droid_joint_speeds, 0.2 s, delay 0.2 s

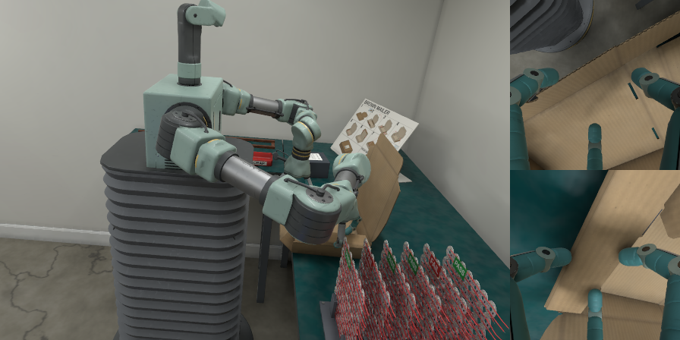R joints 77 38 -85 108 -126 96 134, 474 -126 64, 1 19 -98, 7 98 19, 58, tips 0 -37 139, 32 19 138, -32 19 139. L joints 77 27 -86 124 -138 123 141, 355 94 72, -9 7 -99, 5 100 7, 90, tips 0 53 147, 46 -26 146, -46 -27 146. Torso joints 340. Base. Camera 229 -1048 661, 0 91 -41, 100 3 7

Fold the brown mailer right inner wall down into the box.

[0.00, 0.00, 0.00, 0.00, 0.00, 0.00, 0.00, 0.60, 0.000, 0.000, 0.000, 0.000, 0.000, 0.000, 0.000, 0.000, 0.000, -0.21, -0.01, -0.13, -0.01, -0.26, -0.14, 0.13, 0.36, 0.000, 0.000, 0.000, 0.000, 0.000, 0.000, 0.000, 0.000, 0.000, 0.000, 0.000, 0.000, 0.00]
